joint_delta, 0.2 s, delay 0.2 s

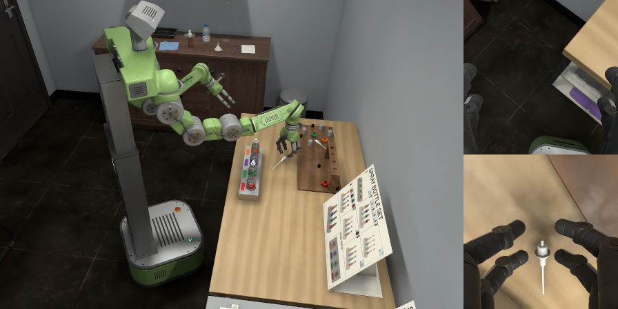R joints 7 34 40 32 50 -134 107, 645 -266 39, -1 1 -100, 43 -90 -1, 29, tips 18 -23 146, 18 22 147, -18 23 147, -18 -22 146. L joints 0 -52 87 87 27 -104 130, 498 218 104, 58 9 -81, 15 -99 0, 126, tips 18 74 147, 18 -74 147, -18 -74 147, -18 74 147. Torso joints 663. Base. Camera -202 -1494 1254, 31 70 -65, 92 -39 2

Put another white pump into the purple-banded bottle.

R500496478509479531480501t500500500i500500500m500500500r500500500 Lt500500500i500500500m500500500r500500500 B500500500
